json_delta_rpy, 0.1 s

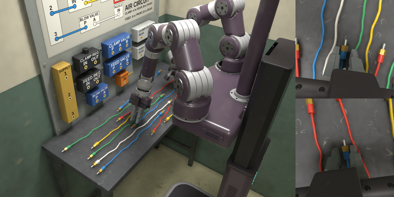R 378 -354 857, 0 -42 -91, -100 -1 0, 22. L 373 86 858, -2 43 -90, 100 2 -1, 22. Base. Camera -219 857 1693, 45 -67 -59, -81 -58 3

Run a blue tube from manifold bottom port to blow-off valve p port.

{"right": {"position": {"x": -0.3, "y": 0.7, "z": -5.3}}, "left": {"position": {"x": -0.2, "y": 0.2, "z": -6.0}}}
